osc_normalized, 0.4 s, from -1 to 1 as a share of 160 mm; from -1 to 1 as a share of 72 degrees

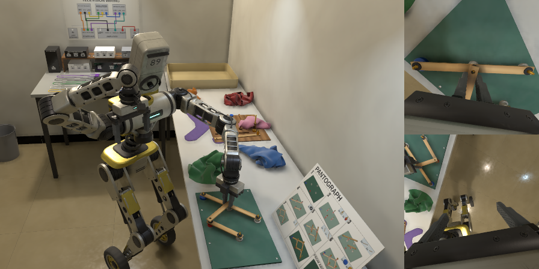R 332 -269 421, 0 0 -100, 0 -100 0, 110. L 547 35 54, 0 0 -100, 100 3 0, 19. Base. Camera 1143 -836 999, -57 65 -51, 73 68 5

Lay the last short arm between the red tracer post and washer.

[0.000, 0.000, 0.000, 0.000, 0.000, 0.000, -1.00, 0.001, 0.000, -0.054, 0.000, 0.000, 0.000, 1.00, 0.000, 0.000, 0.000]
